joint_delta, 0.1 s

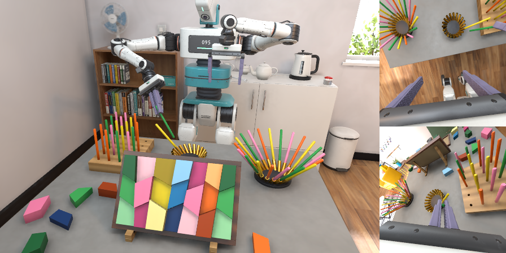R joints 85 54 -100 110 -124 35 -92, 576 -131 185, 59 44 -67, -6 -81 -59, 9. L joints 108 38 -88 106 -73 98 -110, 416 143 312, 0 0 -100, 0 -100 0, 128. Torso joints 378. Base. Camera 1652 271 598, -90 -21 -39, -24 97 1

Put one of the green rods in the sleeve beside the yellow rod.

R456499504481459438511491 B500500500
